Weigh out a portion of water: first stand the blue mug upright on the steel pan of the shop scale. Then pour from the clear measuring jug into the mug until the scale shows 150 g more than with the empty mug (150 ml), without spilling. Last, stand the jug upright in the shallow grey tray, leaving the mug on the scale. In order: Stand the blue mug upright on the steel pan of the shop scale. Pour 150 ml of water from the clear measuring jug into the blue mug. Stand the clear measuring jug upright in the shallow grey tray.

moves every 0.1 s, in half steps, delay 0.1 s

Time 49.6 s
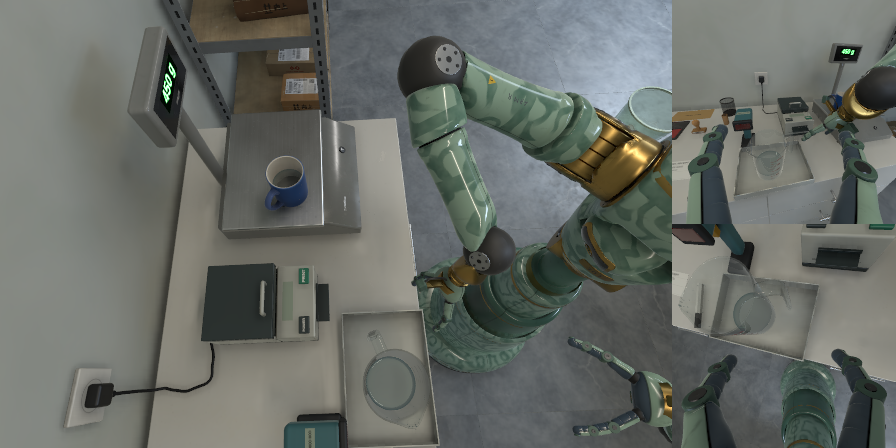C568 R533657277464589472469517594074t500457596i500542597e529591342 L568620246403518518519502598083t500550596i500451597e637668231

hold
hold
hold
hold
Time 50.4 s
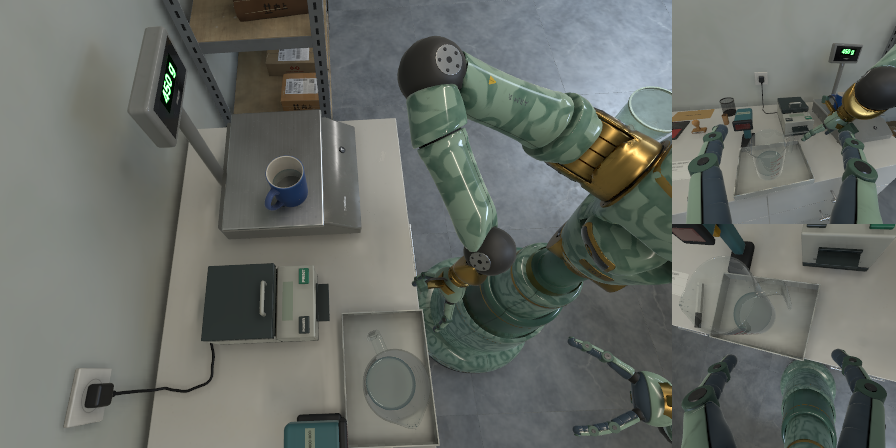C568 R533657277464589473469517594074t500457596i500542597e529590341 L569619246403518518518502598083t500550596i500451597e637668231

hold
hold
hold
hold
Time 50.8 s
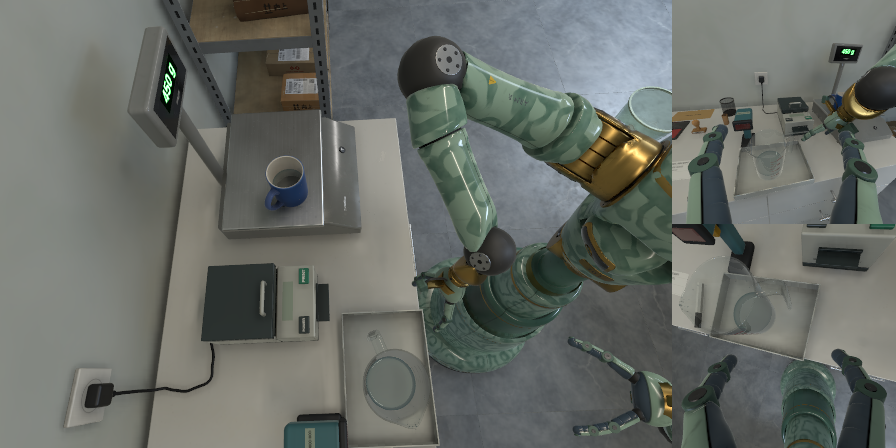C568 R533657277464589473469517594074t500457596i500542597e529590341 L569619246403518518518502598083t500550596i500451597e637668231

done
